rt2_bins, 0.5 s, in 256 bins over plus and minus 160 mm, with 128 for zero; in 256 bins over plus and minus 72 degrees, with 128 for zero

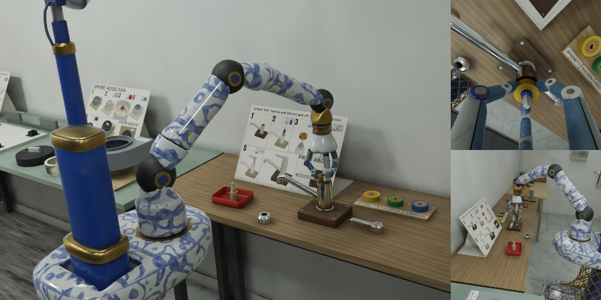R 560 -226 928, 0 -1 -100, 28 -96 1, 33, tips 0 -24 146, 22 14 145, -21 12 146. Camera -853 -1123 1659, 69 64 -35, 66 -75 -9

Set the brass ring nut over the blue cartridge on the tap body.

0 128 128 128 129 128 22 223 128 128 128 128 128 128 128 128 128
